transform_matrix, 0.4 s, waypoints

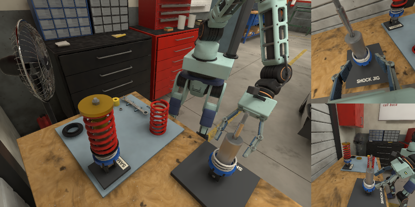R 555 246 146, 70 -20 -68, -29 -96 -1, 86. Base. Camera 993 166 552, -73 -35 -59, -47 88 5
matrix: 0.650 -0.286 0.705 0.555 -0.200 -0.958 -0.204 0.246 0.733 -0.009 -0.680 0.146; gripper: 0.086
base: 0.000 0.000 0.000

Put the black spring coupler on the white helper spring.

matrix: 0.628 -0.386 0.676 0.535 -0.271 -0.922 -0.276 0.177 0.730 -0.010 -0.683 0.182
